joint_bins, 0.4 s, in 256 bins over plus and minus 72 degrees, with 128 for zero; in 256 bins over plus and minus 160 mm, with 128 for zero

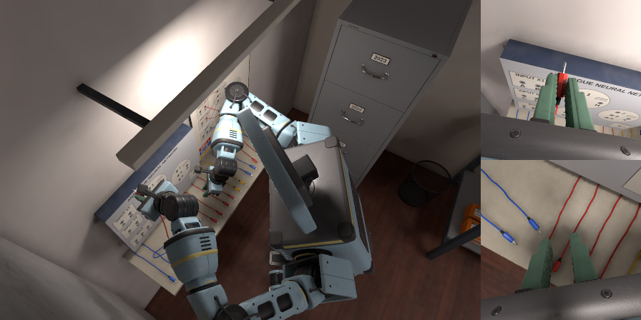R joints 130 42 -107 133 -116 75 -92, 448 -140 167, 44 7 -90, 14 -99 0, 22. L joints 150 31 -93 98 -101 57 -130, 603 39 484, 74 -41 -54, -48 -87 0, 11. Torso joints 400. Base. Camera 290 449 1346, 1 -54 -84, -100 -3 1

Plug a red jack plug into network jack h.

128 128 128 128 128 128 128 51 130 128 131 129 132 121 122 0 127 128 128 128
